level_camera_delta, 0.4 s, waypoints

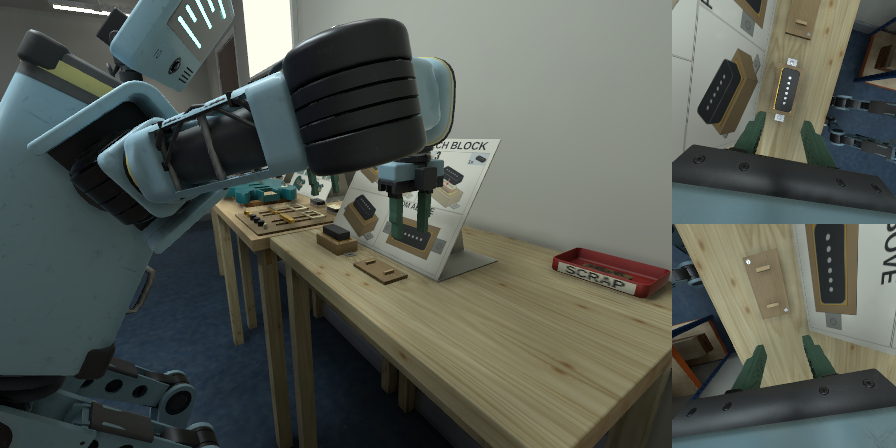R 131 171 548, 1 100 0, 87 -1 50, 51. L -31 140 805, 13 97 -21, -86 1 -51, 50. Base. Camera 285, -1 28 96, 100 3 0

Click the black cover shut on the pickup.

R500500500 L486482523500500500500
